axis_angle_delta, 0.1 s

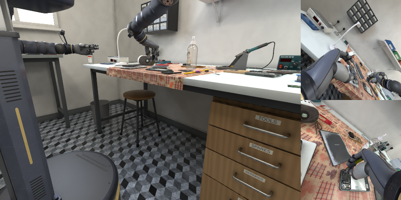R 586 -166 818, 15 -7 -99, 87 -47 17, 2, tips 15 38 123, 24 57 125, 6 52 124, -10 42 56, -22 41 51. L 470 230 905, 29 -96 0, -96 -29 0, 35, tips 15 -22 124, 24 -72 125, 6 -72 125, -10 -40 66, -22 -39 59. Base. Camera -283 -670 856, 82 49 -29, 52 -86 0

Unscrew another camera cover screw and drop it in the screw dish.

right position: -0.1 -0.1 -0.7; rotation: -0.02 0.07 1.00 10.0; gripper: 0.0; thumb: 0.1 1.5 -0.5; index: -0.2 -1.1 -0.4; middle: 0.0 -0.3 -0.1; ring: -0.1 0.1 -0.1; little: 0.0 0.1 -0.1
left position: 0.1 0.0 -0.1; rotation: 0.53 0.85 0.00 0.1; gripper: 3.5; thumb: 0.0 0.0 0.0; index: 0.0 0.0 0.0; middle: 0.0 0.0 0.0; ring: 0.0 0.0 0.0; little: 0.0 0.0 -0.1
base: 0.0 0.0 0.0
